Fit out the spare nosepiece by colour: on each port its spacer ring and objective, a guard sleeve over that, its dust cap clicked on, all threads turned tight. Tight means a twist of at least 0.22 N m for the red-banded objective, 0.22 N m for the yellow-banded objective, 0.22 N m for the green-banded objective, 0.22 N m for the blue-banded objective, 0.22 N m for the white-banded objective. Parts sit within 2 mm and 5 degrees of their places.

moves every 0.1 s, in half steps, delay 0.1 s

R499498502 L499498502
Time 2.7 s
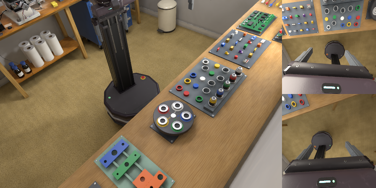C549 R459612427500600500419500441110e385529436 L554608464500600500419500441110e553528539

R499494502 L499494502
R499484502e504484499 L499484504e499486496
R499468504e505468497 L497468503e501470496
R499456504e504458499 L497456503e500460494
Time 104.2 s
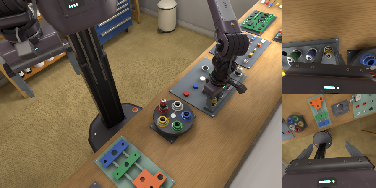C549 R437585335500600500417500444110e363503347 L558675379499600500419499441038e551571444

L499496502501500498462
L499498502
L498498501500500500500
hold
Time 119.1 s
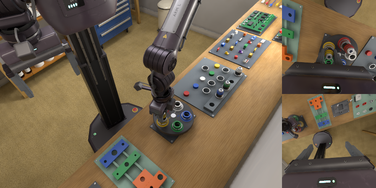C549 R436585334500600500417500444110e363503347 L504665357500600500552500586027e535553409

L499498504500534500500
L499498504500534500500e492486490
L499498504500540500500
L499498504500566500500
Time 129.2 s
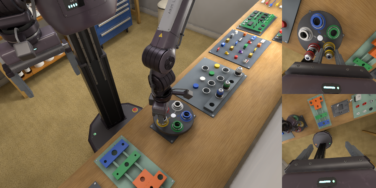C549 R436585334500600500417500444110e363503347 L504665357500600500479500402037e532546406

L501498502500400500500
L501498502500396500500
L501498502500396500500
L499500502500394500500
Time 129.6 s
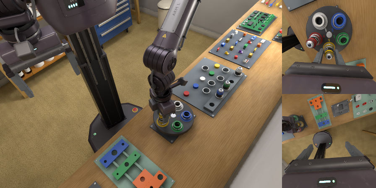C549 R436585334500600500417500444110e363503347 L504665357500600500550500413037e535552409

L499500504500394500500
L501498504500394500500
L501498502500394500500
L499500502500394500500
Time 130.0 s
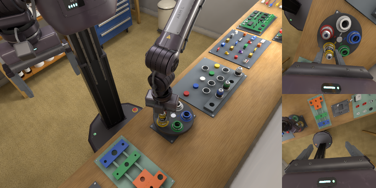C549 R436585334500600500417500444110e363503347 L504665357500600500597500477037e537559413

L499500502500396500500e499522504
L499498502500396500500
L499498502501394498500
L499500504501394498500
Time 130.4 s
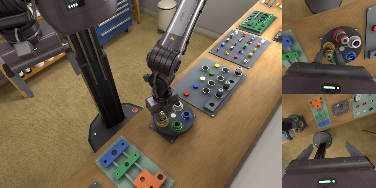C549 R436585334500600500417500444110e363503347 L504665357500600500583500555037e538565415

L499500504498394499500
L501498502498394499500e499508502
L501498502500400500463
L499498502500428500500e498502499
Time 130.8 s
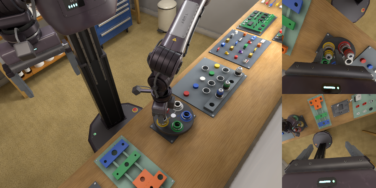C549 R436585334500600500417500444110e363503347 L504665357500600500516500599037e538570417

L499500504500460500500
L499498502500484500500
hold
hold
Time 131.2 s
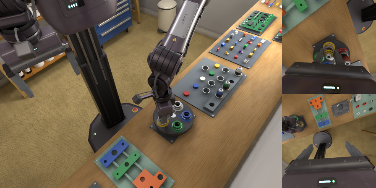C549 R436585334500600500417500444110e363503347 L504665357500600500480500598028e538570417

hold
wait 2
L499498504500530500500
L499498504500558500500
L499498504500568500500
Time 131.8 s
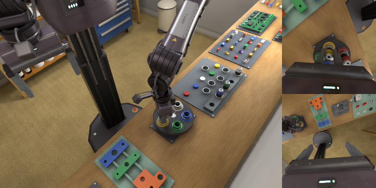C549 R436585334500600500417500444110e363503347 L504665357500600500489500599027e538570416

L499498504500568500500
L499498504500568500500
L499498504500568500500
L499498504500564500500
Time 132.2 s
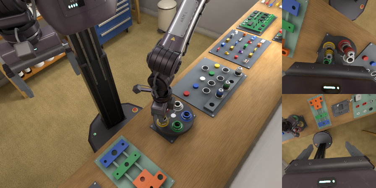C549 R436585334500600500417500444110e363503347 L504665357500600500540500592027e538567415

L499498504500560500500
L499498504500558500500
L499498504500554500500
L499498504500540500500e494486490
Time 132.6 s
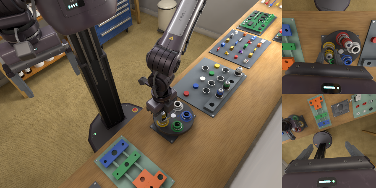C549 R436585334500600500417500444110e363503347 L504665357500600500578500563027e538564414

L499498504500526500500
L499498504500520500500
L499498504500518500500
L499498504500518500500
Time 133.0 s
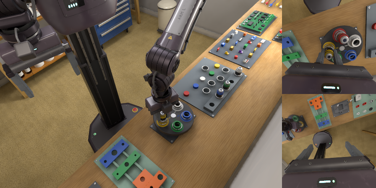C549 R436585334500600500417500444110e363503347 L504665357500600500591500542027e538561413

L499498504500520500500
L499498504500534500500
L499498504500550500500
L499498504500556500500
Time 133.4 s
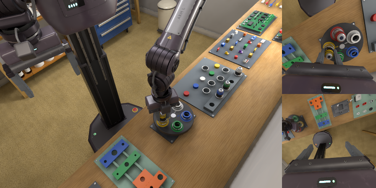C549 R436585334500600500417500444110e363503347 L504665357500600500597500524027e537560413

L499498502500500500500
hold
hold
hold
